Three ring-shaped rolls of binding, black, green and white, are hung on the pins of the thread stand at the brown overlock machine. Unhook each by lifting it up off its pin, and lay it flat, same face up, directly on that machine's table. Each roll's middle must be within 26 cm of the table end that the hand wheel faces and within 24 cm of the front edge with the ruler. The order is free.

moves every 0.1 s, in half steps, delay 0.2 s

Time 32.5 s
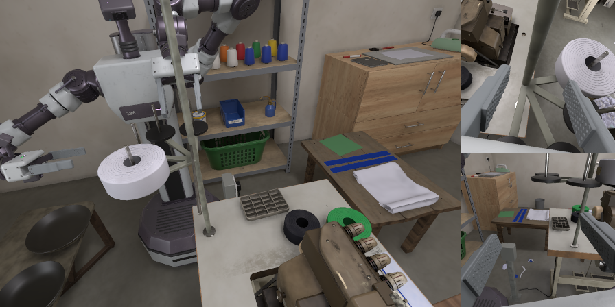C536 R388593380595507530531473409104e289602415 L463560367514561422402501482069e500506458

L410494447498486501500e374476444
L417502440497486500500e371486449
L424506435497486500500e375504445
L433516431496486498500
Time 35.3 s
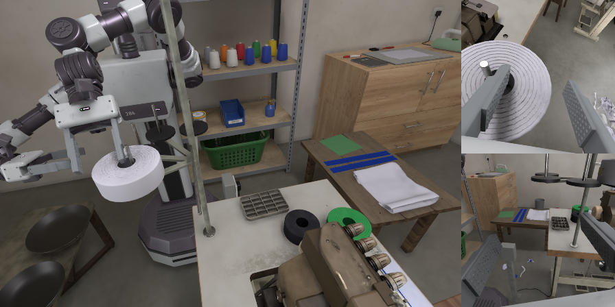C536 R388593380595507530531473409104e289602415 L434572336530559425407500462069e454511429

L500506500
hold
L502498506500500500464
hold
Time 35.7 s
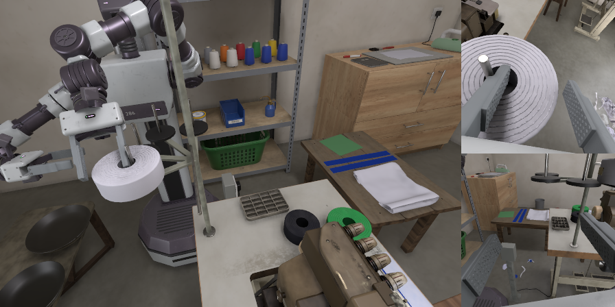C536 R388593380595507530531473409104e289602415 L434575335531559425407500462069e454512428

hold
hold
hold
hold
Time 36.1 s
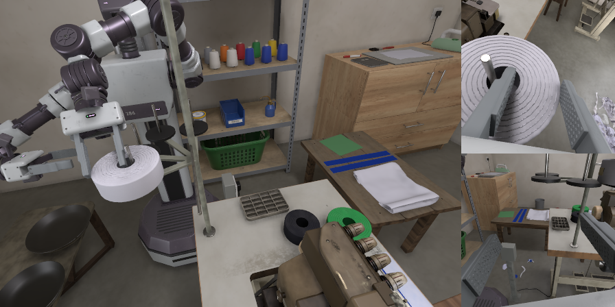C536 R388593380595507530531473409104e289602415 L434575336531559425408500462055e454512428

hold
hold
hold
hold
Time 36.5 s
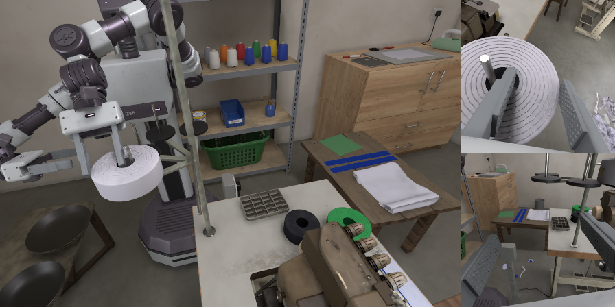C536 R388593380595507530531473409104e289602415 L434575336531559425408500462053e453512428

L505474503e497490510
L508446504e499480521
L507412505e495472529
L502400506
L501410504
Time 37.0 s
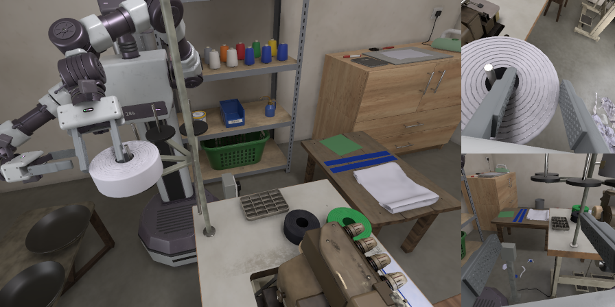C536 R388593380595507530531473409104e289603415 L435568335530559425408500462051e453508432

L502432503
L501458502
L502476503
hold
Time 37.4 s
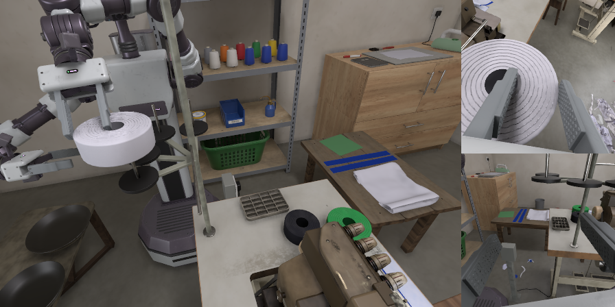C536 R387593380595507530531473409104e289602415 L435551336530559425408500462050e451504436

L502496503
L502498503
hold
L502498509
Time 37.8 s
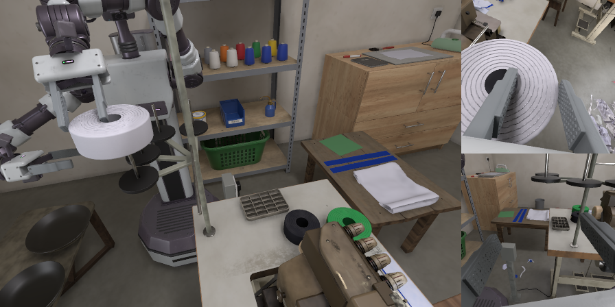C536 R388593380595507530531473409104e289602415 L435549336530559425408499462050e451504437

L502498532502502499500
L503496559
L509494582503504500500e535470544
L515492593503506500500e535460561
L527492596504506499500e543462568
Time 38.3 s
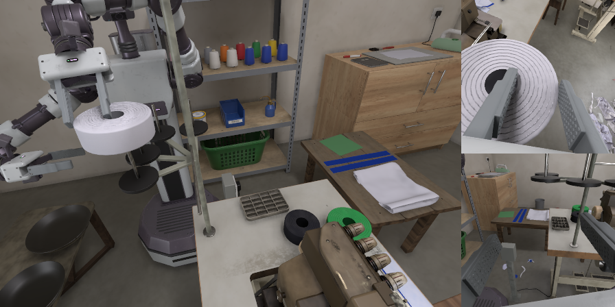C536 R388593380595507530531473409104e289602415 L435549341530559425407500463050e454502440

L538494597504506499500e556470565
L553494593504506499500
L566492583504506499500
L580494572503506498500
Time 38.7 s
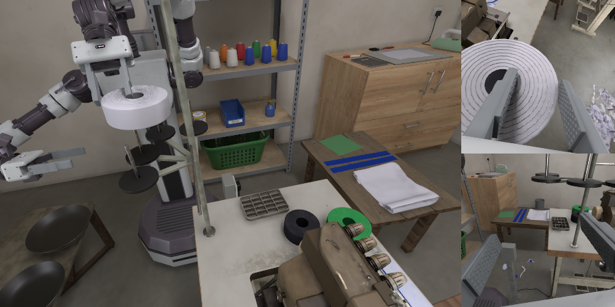C536 R387593380595507530531473409104e289602415 L441548364526561425405501468050e469492458

L588496560502504499500
L594502548502504499500e592520552
L600508536500504497500e596534541
L601514525e596544529
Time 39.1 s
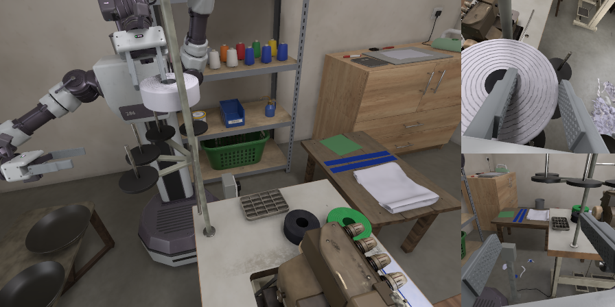C536 R388593380595507530531473409104e289602415 L458547378523561425404502472050e489494471

L604522515e590550523
L602530506499500498500e582554520
L598538502498498497500e574556516
L594546497e566558509
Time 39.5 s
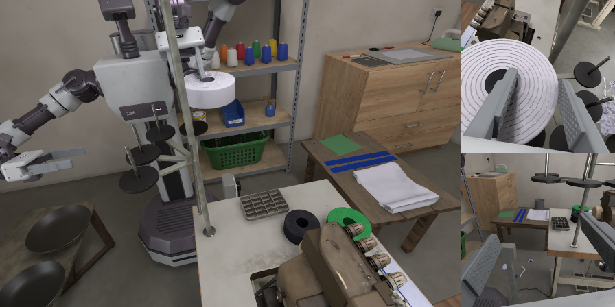C536 R388593380595507530531473409104e289602415 L480551382523561424404503474050e509505477

L591548492499496498500
L588554492499494498500
L587560490499492498500
L581562490499492498500
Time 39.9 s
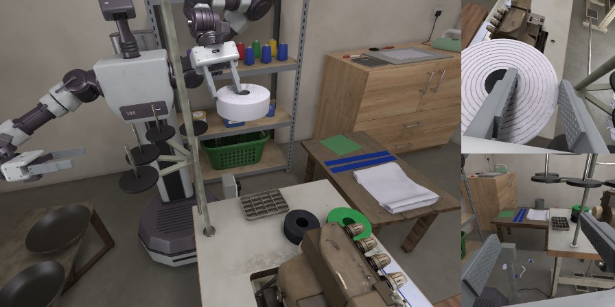C536 R388593380595507530531473409104e289602415 L501561380525560424404504472050e523519479

L578566492499492498500
L576568493498490497500
L576572496499490498500e537576499
L574574500499490498500
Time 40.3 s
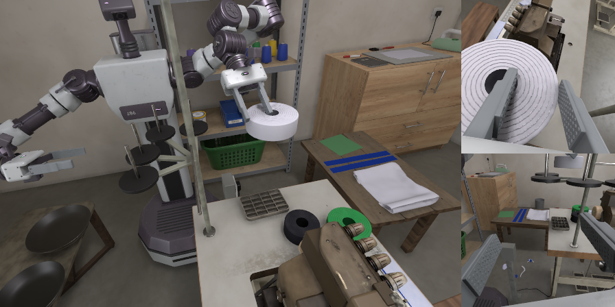C536 R388593380595507530531473409104e289602415 L518576377530559425406505466050e532533480

L572578504499490498500
L567578508500490497500e526570513
L564578510500488497500
L561582513500488500500
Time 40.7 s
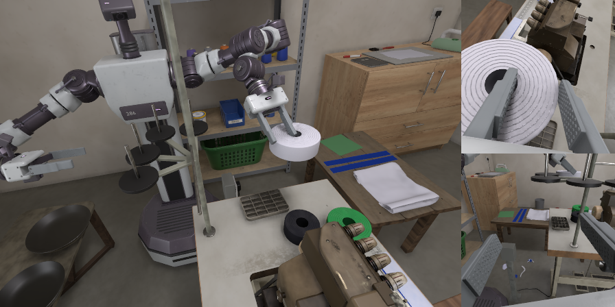C536 R388593380595507530531473409104e289602415 L533591377535559427408506460050e537545481

L557584514500490500500e514560517
L551586516499490498500e511556514
L545592515499492498500
L536592513500494500500
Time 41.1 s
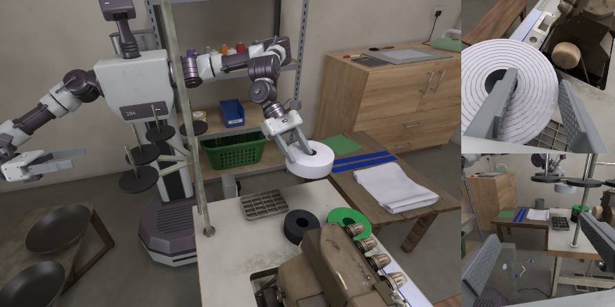C536 R388593380595507530531473409104e289602415 L548612379542559431413507452050e542562486

L527596512500494500500
L513592507e503534490
L504584502e500534487
L497566500500500500500
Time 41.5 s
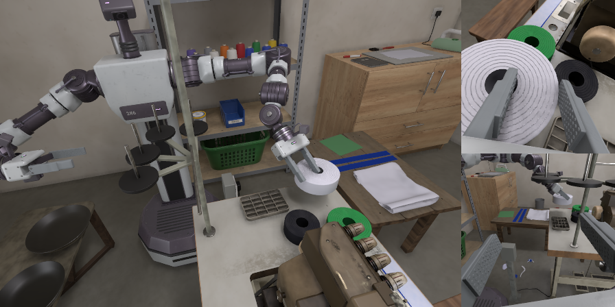C536 R388593380595507530531473409104e289603415 L556633382546559434415507447050e543570487

L496548501
L493532501
L494520499
L497512500
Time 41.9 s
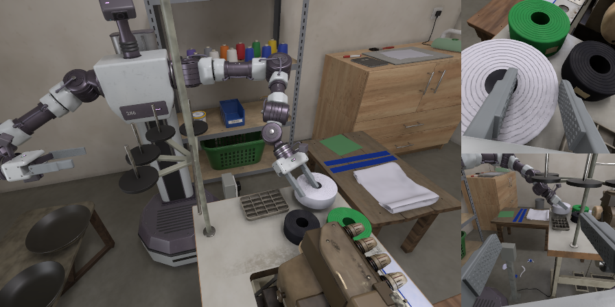C536 R388593380595507530531473409104e289602415 L557647382547559434416507447050e542574485

L497508500
hold
hold
hold
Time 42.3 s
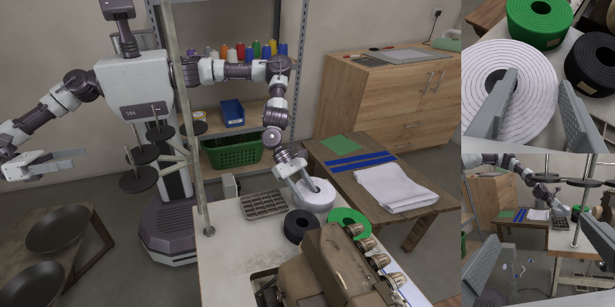C536 R388593380595507530531473409104e289602415 L556650382547559434415507447050e542574484

L498500501500500500514
L498498501
hold
L497494502
L495474504
L495448507498500501540
L491428517498500501540
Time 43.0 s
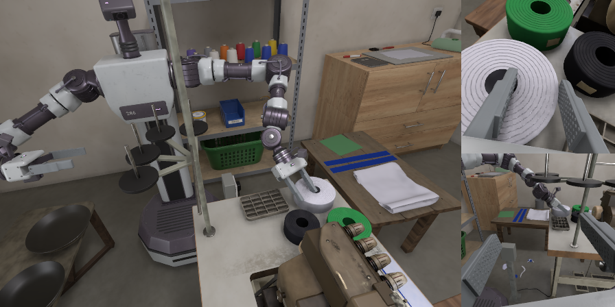C536 R388593380595507530531473409104e289602415 L556649382546559434415507447055e542574484

L482416529500500503537
L475414540498500504500
L469418548498500504500
L465432553498500504500
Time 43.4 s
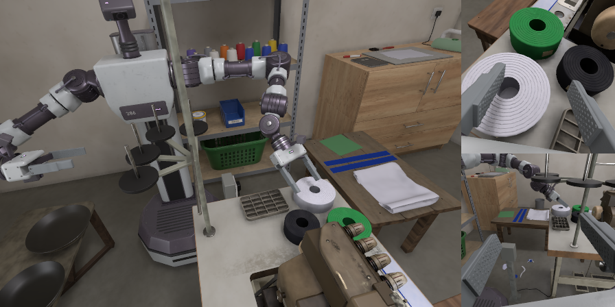C536 R388593380595507530531473409104e289602415 L553633386545559433415505447090e543571494

L465444553497500505500
L472462545
L480476533498498501500
L488488520
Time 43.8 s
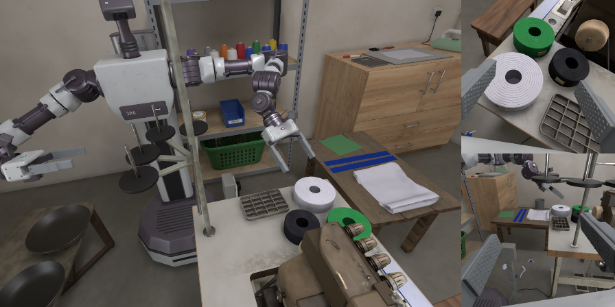C536 R388593380595507530531473409104e289602415 L546620397543559431415501447104e542572503

L493492511500500503500
hold
L497498502500500500500
hold
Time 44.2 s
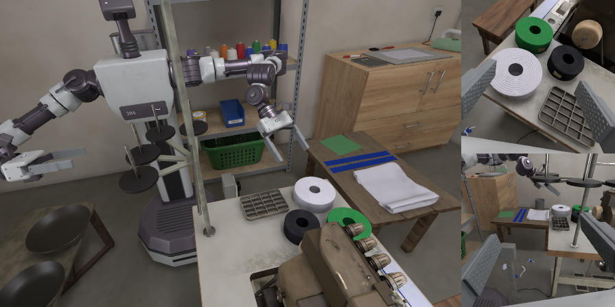C536 R388593380595507530531473409104e289602415 L544617401543559431415499447104e542572505

hold
hold
L500498503
hold
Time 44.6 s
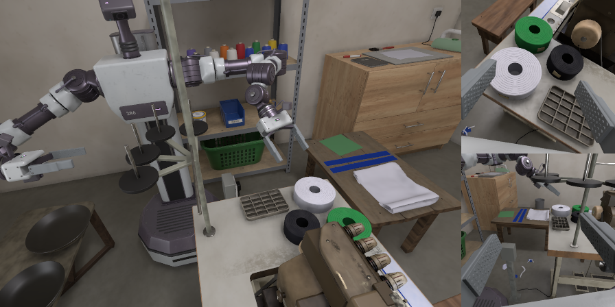C536 R388593380595507530531473409104e289602415 L544618401543559431415500447104e542572504

L497498502
hold
hold
L498498501
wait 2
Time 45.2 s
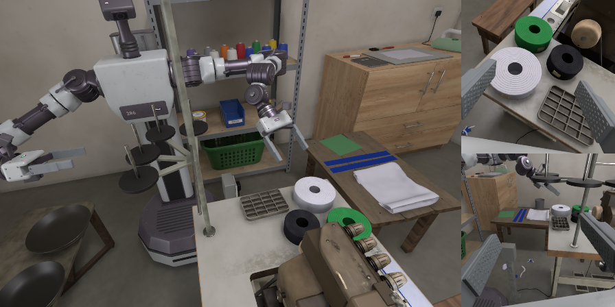C536 R388593380595507530531473409104e289602415 L544618401543559431415500447104e542572504

hold
hold
hold
hold
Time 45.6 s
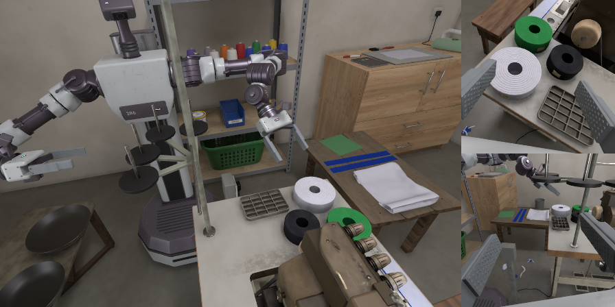C536 R388593380595507530531473409104e289602415 L544617401543559431415500447104e542572504

hold
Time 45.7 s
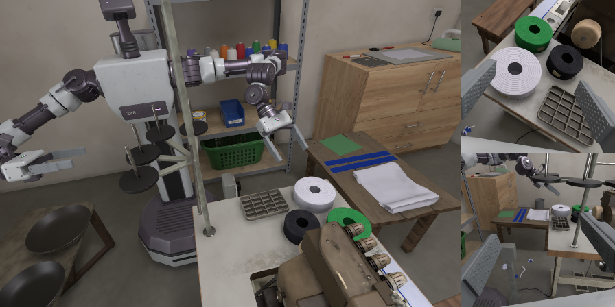C536 R388593380595507530531473409104e289602415 L544617401543559431415500447104e542572504

hold
hold
hold
hold
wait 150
done
